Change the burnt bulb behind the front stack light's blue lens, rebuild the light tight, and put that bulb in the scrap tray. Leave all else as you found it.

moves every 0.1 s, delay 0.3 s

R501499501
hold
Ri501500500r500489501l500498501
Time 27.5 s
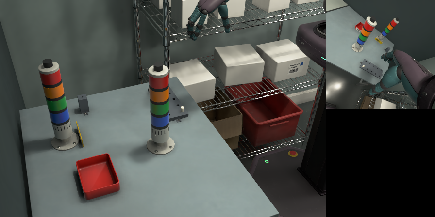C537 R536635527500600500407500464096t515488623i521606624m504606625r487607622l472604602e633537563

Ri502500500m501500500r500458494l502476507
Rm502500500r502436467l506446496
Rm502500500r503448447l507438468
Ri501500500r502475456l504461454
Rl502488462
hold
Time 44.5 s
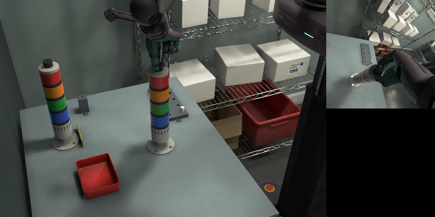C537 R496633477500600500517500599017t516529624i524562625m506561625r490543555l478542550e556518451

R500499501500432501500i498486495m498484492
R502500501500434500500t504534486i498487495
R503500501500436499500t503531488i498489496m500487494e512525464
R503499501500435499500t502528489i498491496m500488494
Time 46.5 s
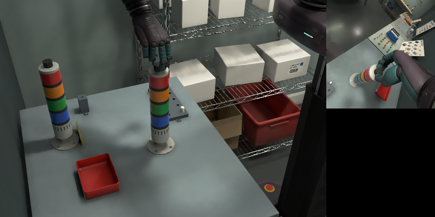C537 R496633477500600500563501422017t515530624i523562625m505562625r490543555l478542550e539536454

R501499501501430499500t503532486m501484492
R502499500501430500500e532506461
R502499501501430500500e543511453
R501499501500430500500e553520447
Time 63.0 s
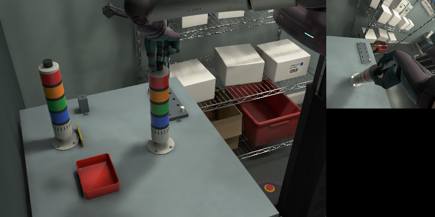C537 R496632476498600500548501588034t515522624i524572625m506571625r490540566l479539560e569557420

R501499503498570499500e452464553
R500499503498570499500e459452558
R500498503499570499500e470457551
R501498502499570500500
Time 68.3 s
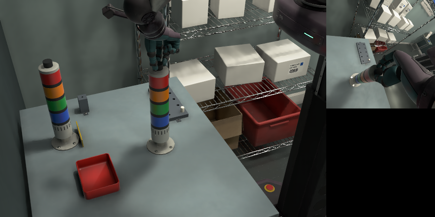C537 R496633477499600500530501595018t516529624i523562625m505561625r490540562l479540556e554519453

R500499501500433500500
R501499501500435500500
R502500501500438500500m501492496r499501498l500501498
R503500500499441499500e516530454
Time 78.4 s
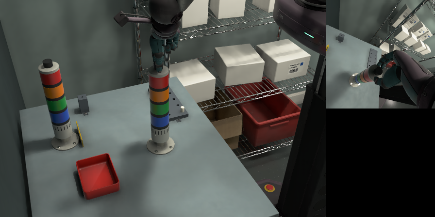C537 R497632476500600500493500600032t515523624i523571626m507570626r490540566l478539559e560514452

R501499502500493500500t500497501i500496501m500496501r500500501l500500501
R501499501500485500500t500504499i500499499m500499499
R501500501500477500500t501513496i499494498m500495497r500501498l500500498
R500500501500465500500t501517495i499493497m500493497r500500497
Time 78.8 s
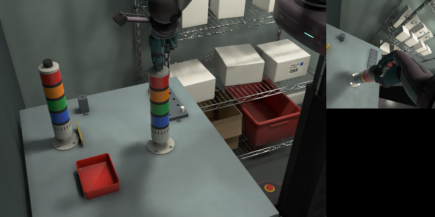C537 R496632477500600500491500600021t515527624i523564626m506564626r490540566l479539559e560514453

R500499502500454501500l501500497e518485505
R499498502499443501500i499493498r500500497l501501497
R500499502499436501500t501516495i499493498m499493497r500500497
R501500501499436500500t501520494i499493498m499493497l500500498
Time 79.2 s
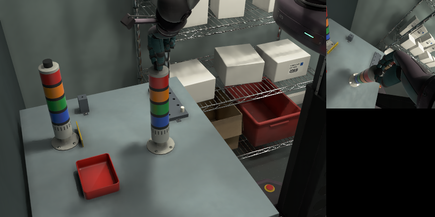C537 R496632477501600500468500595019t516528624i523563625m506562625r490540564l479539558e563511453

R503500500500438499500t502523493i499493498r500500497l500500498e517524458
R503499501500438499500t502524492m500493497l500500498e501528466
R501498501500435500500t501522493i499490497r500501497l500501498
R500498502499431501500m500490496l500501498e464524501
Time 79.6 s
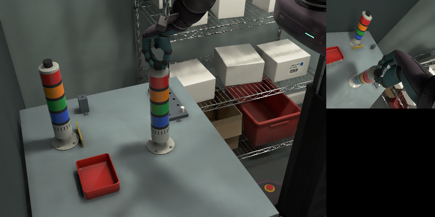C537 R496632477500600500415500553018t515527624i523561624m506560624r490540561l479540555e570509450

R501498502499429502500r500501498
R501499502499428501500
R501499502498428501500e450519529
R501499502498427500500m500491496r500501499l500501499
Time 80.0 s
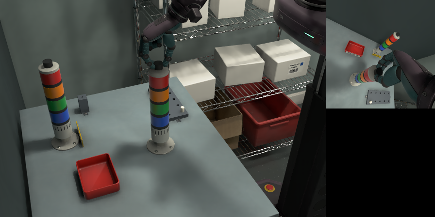C537 R496632477502600501402502482018t516529624i524562625m506562625r490541558l478541552e567517443

R501499502498427500500
R501499502499428500500
R500499502499428500500r499501499e472528512
R500499502499428500500
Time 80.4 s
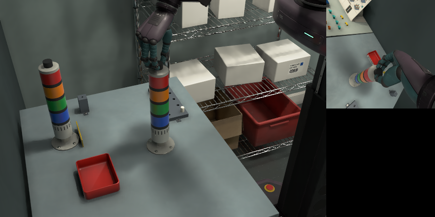C537 R496632476500600501447501415018t516529624i524562625m506561625r490541557l478541551e551523451

R500499502500428499500
R500499502500428500500
R500499502500428500500
R500499502500428500500
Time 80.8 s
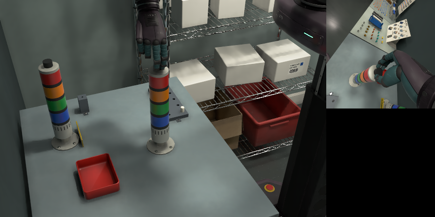C537 R496632476500600500527500404017t516529624i524562625m506561625r490542556l478542551e541531456

R500499502500428499500
R500499502500428500500e518513467
R500499501500429500500
R500499501500428500500e535506458
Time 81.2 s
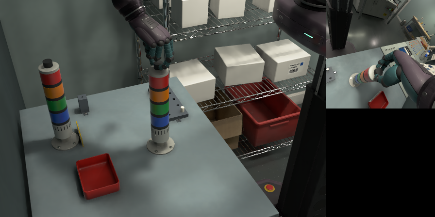C537 R496632477500600500590500456017t516529624i524562625m506562625r490542556l478542551e539538453

R500499501500428500500e546513450
R501499501500428500500e558526441
R501499501501428500500e565531442
R500499501501428500500e568526451
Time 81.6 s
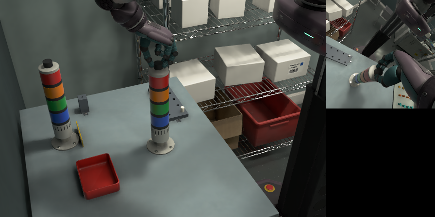C537 R496632477500600499593501536017t515529624i524562625m506562625r490542556l478542551e547541442

R500498502501428501500t500520493r500501500e564508466
R500498501500428501500e557489480
R501498502500428501500e545470494
R501499502500430501500
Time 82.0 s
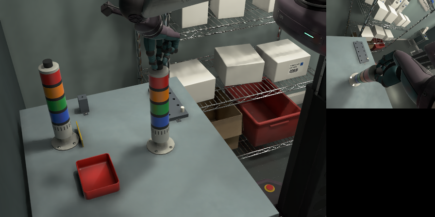C537 R496632477501600499536501593017t516529624i524562625m506562625r490542556l478542551e567548424

R502500502500435501500
R502500503500440501500
R502500502500447501500
R502498502500455502500
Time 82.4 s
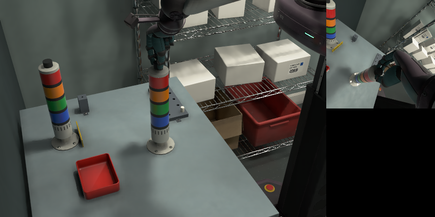C537 R496632477501600499456502590017t515529624i524562625m506562625r490543556l478542551e582540421

R501496501499469502500
R501495501
R501495501
hold
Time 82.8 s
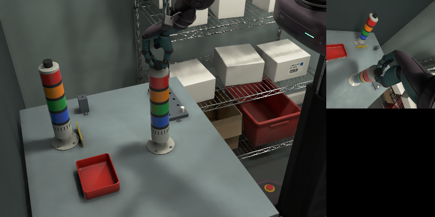C537 R496632477502600500411501545017t516529624i524562625m506561624r490543556l478542551e573512444

hold
hold
hold
hold
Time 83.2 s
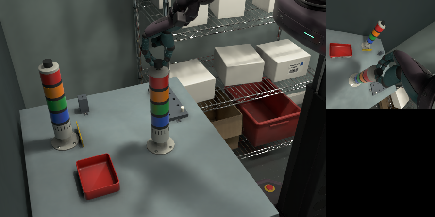C537 R496631477500600500405500532017t515529624i524562625m506562625r490543556l478542551e569506455

hold
R501499500500500500500
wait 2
Rt501521493i497489496m500491497
hold
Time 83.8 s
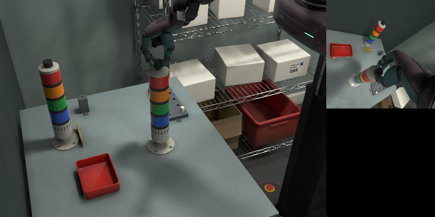C537 R496631477500600500405500532017t515529624i524562625m506562625r490543556l478542551e569505455

hold
R501501502t501511497i499494498m500495498
R501502501500501500500t501500500i501500500m500499500
R501502501500503500500t500498500i501502500m500502500
R501501501500506500500t500496500i501504500m500504500
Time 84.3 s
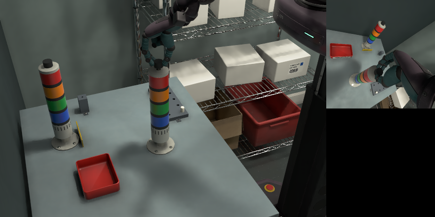C537 R496631476500600500405500532018t514529624i523562625m506562625r490543556l478542551e569506455

R501501502500512500500t500490500i500511500m500511500r500499502l500499501
R501500502500519500500t500479500i500523500m500524500r500500504l501497503
R501500502500529500500t500477500i500526500m500526500r500499505l500499504e531551431
R500499500500539500500i500518500r500497505l501498504
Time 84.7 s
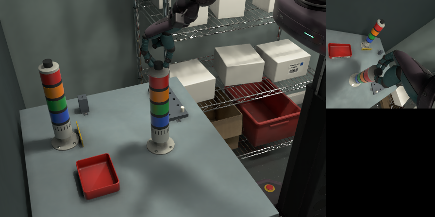C537 R496632477500600500407500536024t515525624i524565625m506565625r490543556l478542551e570507452

R500498499500550500500r500497504l501499506e535591424
R499497499501559501500r500498503l501499504
R500497500501566501500r500500502
R500498502502569500500r500500502l500500501
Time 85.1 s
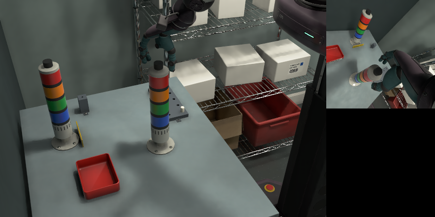C537 R497632477501600499425502566074t515502624i524592626m506592625r490541562l478539555e578521433

R501499503501571499500l500500501
R501500503501571499500r500500502
R501500503500571499500
R501500503500571499500
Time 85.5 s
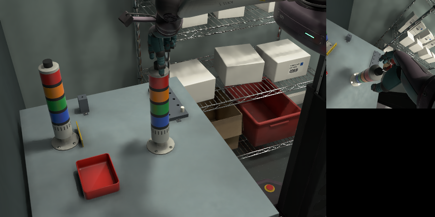C537 R496631476500600499489501599076t515501624i524592626m506593625r490540565l479539559e582550417

R501499503500571498500
R501499503499571498500e442496541
R501499504499571499500e446474549
R501499504499571499500e453458555
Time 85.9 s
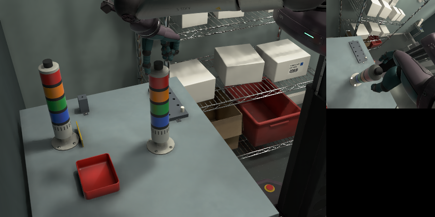C537 R496632476499600500565501576076t515501624i524592626m506593625r490540566l478539559e564559422

R501498503498571500500e461452557
R501498502498571500500e471456552
R500498501499571500500e481462544
R500498501499572500500
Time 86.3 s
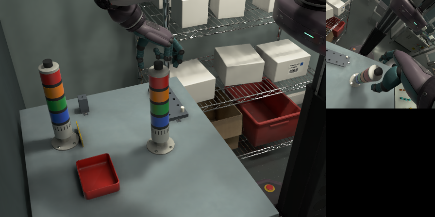C537 R496632477500600501600500505076t515501624i524592626m506593625r490540566l478539559e547554436

R501498501499572500500
R501498501499572500500
R501498502499571500500
R500499502499570501500
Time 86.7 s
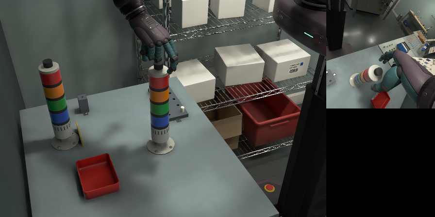C537 R496632476500600501572501431076t515501624i524592626m506593625r490540566l478539559e539541451

R501499502499563501500
R501499502500553500500e521483489
R502499503500536500500
R502499503499522500500
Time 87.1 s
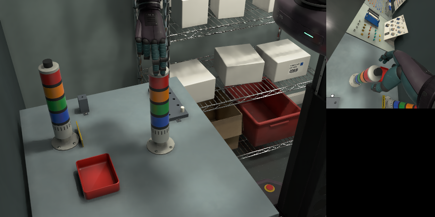C537 R496632476500600500499500400076t515501624i524592626m506593625r490540566l478539559e542532453

R502499504498515499500
R503499506497515498500
R504499507496519497500
R505498508495521497500
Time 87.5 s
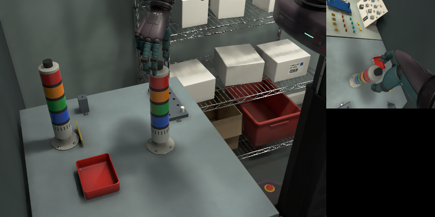C537 R497631477501600499459499409076t515501624i524592626m506593625r490540566l478539559e548527450

R505498508495523497500
R505498508494524497500
R505499509494524497500e503495500
R505498509494524497500
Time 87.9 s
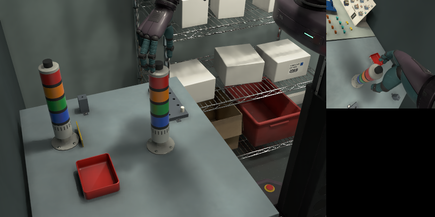C537 R498631479503600494440497420076t515501624i524592626m506593625r490540566l478539559e549525451

R505498509495524497500
R506498508495524496500
R506499508495524496500
R506499509495523496500
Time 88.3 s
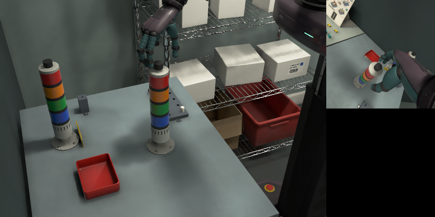C537 R499631481504599486420495440076t515501624i524592626m506593625r490540566l478539559e550523452

R505498509494523497500e507494499
R505498509494524497500e508494498
R506498508495524497500e509494497
R506499508495524497500e509493497
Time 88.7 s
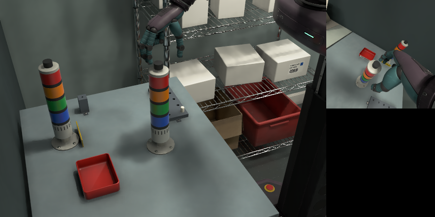C537 R500630483504598479407496464076t515501624i524592626m506593625r490540566l478539559e552520452

R506504507494524497500e505498496
R505512506494524498500
R503523504493524499500
R502534502493523501500
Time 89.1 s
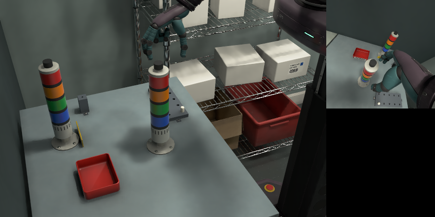C537 R502630485501596472400498492076t515501624i524592626m506593625r490540566l478539559e555518452

R502541501493523502500e481540483
R502545500493523503500e481546481
R502546500493523503500e484548480
R501546499493523503500e487548481
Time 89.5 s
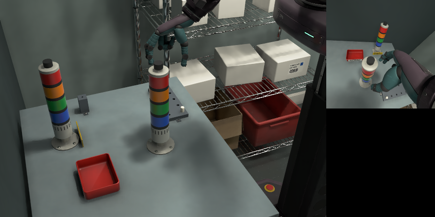C537 R502638486493593465402500519076t515501624i524592626m506593625r490540566l478539559e553522450

R500545497494520502500e490545484
R498543494495515501500e493542485
R495540491497510501500
R493537489
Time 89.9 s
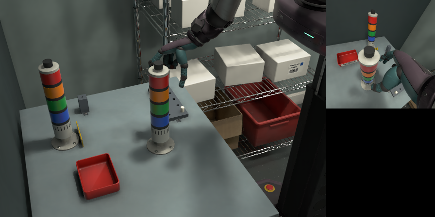C537 R502653485480590461410500544076t515501624i524592626m506593625r490540566l478539559e547538443

R492535488
R492533487500501500500
R493529488
R494522491e502521494
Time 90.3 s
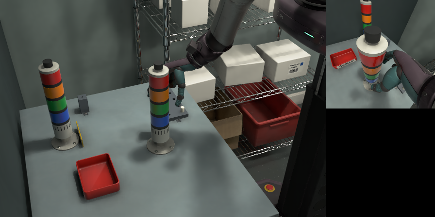C537 R500667482475588460416501554076t515501624i524592626m506593625r490540566l478539559e545551439

R497514494
hold
hold
R500500501
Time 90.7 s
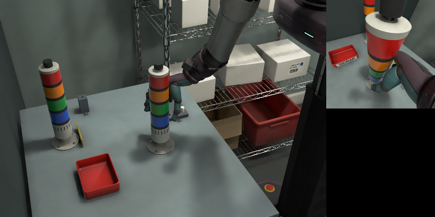C537 R497676477475588460416501554076t515501624i524592626m506593625r490540566l478539559e545559437

hold
hold
R500500502500501501500
R500500503
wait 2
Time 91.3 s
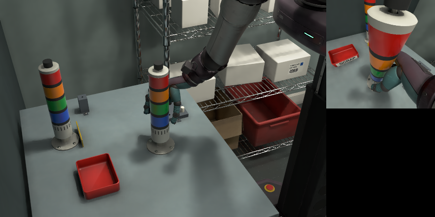C537 R497677477475588460416501554076t515501624i524592626m506593625r490540566l478539559e545561436

hold
Rt500508500i500495499m501494500
Rt500514500i500489499m501488500
Rt500513500i500488500m500488500
Rt500511500i500488500m500488500
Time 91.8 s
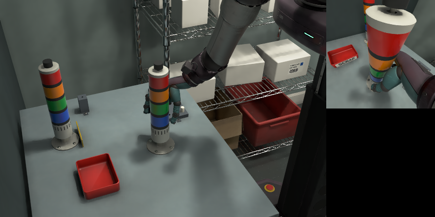C537 R497677477474588461416500555076t515501624i524592626m506593625r490540566l478539559e545562436

Rt501509499i499495500m500497499r500501499l500500499
Rt502523496i499490499m500492498r500500497l501501498
Rt503538490i498483497m499485495l501500497
Rt504540488i498480496m499482495r500500497l501501497
